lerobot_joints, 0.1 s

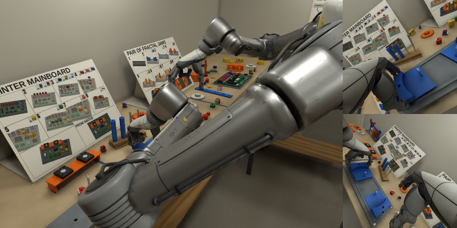R joints 45 54 -49 139 42 -84 57, 535 -138 184, 0 0 -100, 90 43 0, 91, tips 10 -2 134, 25 104 135, 7 105 135, -11 44 71. L joints 41 46 -68 128 18 -87 86, 543 120 52, -1 -4 -100, -100 -1 1, 73, tips 11 -5 134, 26 -95 135, 7 -95 135, -11 -47 60. Torso joints 731. Base. Camera 99 677 533, 47 -76 -45, -85 -53 0
{"right_j1.pos": 44.9, "right_j2.pos": 54.5, "right_j3.pos": -49.4, "right_j4.pos": 139.2, "right_j5.pos": 41.9, "right_j6.pos": -84.1, "right_j7.pos": 57.3, "right_grip.pos": 87, "right_thumb_x.pos": 9.9, "right_thumb_y.pos": -2.3, "right_thumb_z.pos": 133.8, "right_index_x.pos": 25.3, "right_index_y.pos": 104.4, "right_index_z.pos": 135.3, "right_middle_x.pos": 6.6, "right_middle_y.pos": 104.8, "right_middle_z.pos": 135.3, "right_ring_x.pos": -11.0, "right_ring_y.pos": 43.6, "right_ring_z.pos": 71.1, "left_j1.pos": 41.0, "left_j2.pos": 45.6, "left_j3.pos": -68.3, "left_j4.pos": 127.7, "left_j5.pos": 17.6, "left_j6.pos": -87.3, "left_j7.pos": 85.9, "left_grip.pos": 71, "left_thumb_x.pos": 11.2, "left_thumb_y.pos": -5.4, "left_thumb_z.pos": 133.8, "left_index_x.pos": 25.9, "left_index_y.pos": -95.0, "left_index_z.pos": 135.5, "left_middle_x.pos": 6.9, "left_middle_y.pos": -95.2, "left_middle_z.pos": 135.1, "left_ring_x.pos": -11.2, "left_ring_y.pos": -46.6, "left_ring_z.pos": 59.9, "t1.pos": 731.0, "forward.pos": 0.0, "left.pos": 0.0, "turn_left.pos": 0.0}

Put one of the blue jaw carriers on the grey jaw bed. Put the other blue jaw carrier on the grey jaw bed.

{"right_j1.pos": 44.9, "right_j2.pos": 54.5, "right_j3.pos": -49.4, "right_j4.pos": 139.2, "right_j5.pos": 41.9, "right_j6.pos": -84.1, "right_j7.pos": 57.3, "right_grip.pos": 88, "right_thumb_x.pos": 9.4, "right_thumb_y.pos": -2.7, "right_thumb_z.pos": 133.8, "right_index_x.pos": 25.3, "right_index_y.pos": 104.3, "right_index_z.pos": 135.3, "right_middle_x.pos": 6.6, "right_middle_y.pos": 104.6, "right_middle_z.pos": 135.3, "right_ring_x.pos": -11.0, "right_ring_y.pos": 43.6, "right_ring_z.pos": 71.2, "left_j1.pos": 40.7, "left_j2.pos": 45.5, "left_j3.pos": -68.4, "left_j4.pos": 127.4, "left_j5.pos": 17.2, "left_j6.pos": -87.0, "left_j7.pos": 85.9, "left_grip.pos": 56, "left_thumb_x.pos": 17.2, "left_thumb_y.pos": -49.4, "left_thumb_z.pos": 125.8, "left_index_x.pos": 23.4, "left_index_y.pos": -73.2, "left_index_z.pos": 134.3, "left_middle_x.pos": 5.7, "left_middle_y.pos": -72.5, "left_middle_z.pos": 131.0, "left_ring_x.pos": -11.1, "left_ring_y.pos": -46.4, "left_ring_z.pos": 60.2, "t1.pos": 731.1, "forward.pos": 0.0, "left.pos": 0.1, "turn_left.pos": 0.0}
